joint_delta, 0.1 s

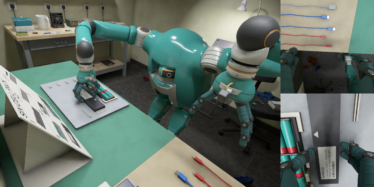R joints 115 62 -82 101 96 -83 64, 523 -149 850, 1 0 -100, 100 0 1, 57, tips 0 -38 146, 12 37 147, -12 36 147. L joints 154 103 -106 100 -69 104 -63, 441 419 1037, 0 0 -100, 0 -100 0, 126, tips 0 75 145, 12 -74 147, -12 -74 147. Torso joints 372. Base. Camera 855 503 1324, -63 -58 -52, -72 69 10

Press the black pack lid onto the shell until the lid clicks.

R500500500500499501500493t500501500i500496500m500496500
